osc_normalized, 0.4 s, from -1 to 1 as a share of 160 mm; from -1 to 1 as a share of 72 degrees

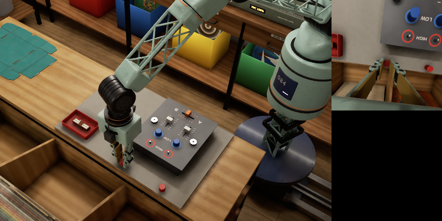R 987 63 48, 0 0 -100, -43 90 0, 22. Base. Camera 1253 761 1154, -35 -56 -75, -87 49 4

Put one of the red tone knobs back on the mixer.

[-0.200, 0.003, 0.380, 0.000, 0.000, 0.000, 1.00, 0.000, 0.000, 0.000]
